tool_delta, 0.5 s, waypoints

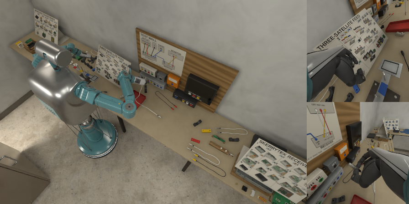R -64 1121 919, 29 75 60, 88 5 -48, 0, tips 20 35 106, 20 56 108, 6 46 62. L -607 1240 1221, 10 97 -24, -91 0 -41, 10, tips 17 -29 107, 18 -65 107, 6 -43 74. Base. Camera 1418, 0 84 54, 100 -1 0

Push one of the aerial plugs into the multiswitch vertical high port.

R429424621506488492499t500508496i501492495m500500500 L500500500500500500501t500501500i500500500m500500500 B500500500
